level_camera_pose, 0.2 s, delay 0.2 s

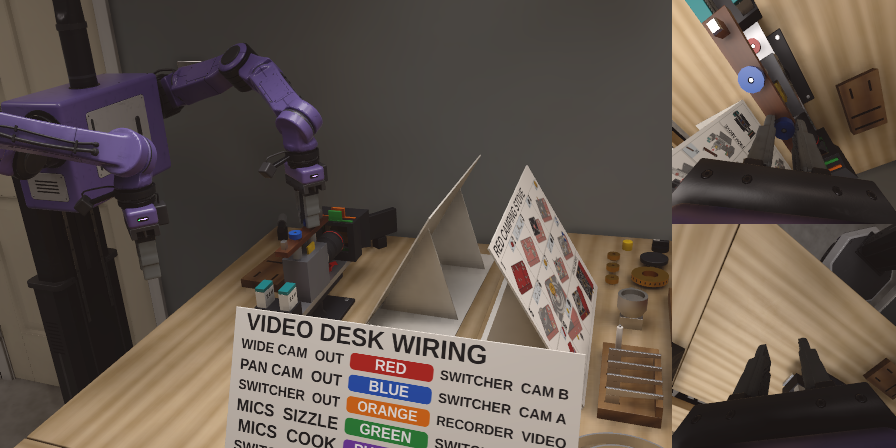R -372 505 1112, 0 100 -1, -39 1 92, 38. L -97 529 1354, 1 100 0, -46 0 89, 25. Base. Camera 755, -3 37 93, 100 8 0
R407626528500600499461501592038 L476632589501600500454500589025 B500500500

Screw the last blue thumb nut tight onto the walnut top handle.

L476633588500600501469499595000
